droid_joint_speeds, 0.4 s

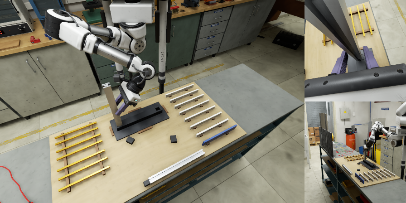R joints 52 119 -94 141 81 -103 146, 610 -37 167, 36 -61 -71, -87 -50 0, 40. Torso joints 670. Base. Camera 1017 158 695, -65 -6 -75, -7 100 -2

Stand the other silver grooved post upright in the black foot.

[-0.54, 0.00, 0.06, -0.11, 0.36, -0.22, 0.37, 0.64, 0.000, 0.000, 0.000, 0.000]
